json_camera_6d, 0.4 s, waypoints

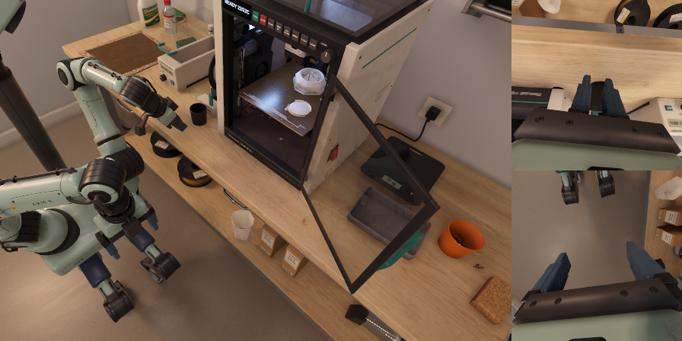R -289 160 716, -7 63 77, 68 -54 50, 94. L -258 -158 1022, 30 25 92, -66 -65 39, 22. Camera 1558, 7 -63 -77
{"right": {"position": [-0.289, 0.160, 0.716], "rotation": [-0.730, -0.559, 0.393, 0.680, -0.537, 0.499], "gripper": 0.094}, "left": {"position": [-0.258, -0.158, 1.022], "rotation": [-0.690, 0.723, 0.032, -0.658, -0.645, 0.387], "gripper": 0.022}}

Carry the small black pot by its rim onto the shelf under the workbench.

{"right": {"position": [-0.289, 0.160, 0.716], "rotation": [-0.730, -0.559, 0.393, 0.680, -0.537, 0.499], "gripper": 0.094}, "left": {"position": [-0.232, -0.205, 0.997], "rotation": [-0.729, 0.682, 0.061, -0.601, -0.680, 0.421], "gripper": 0.032}}
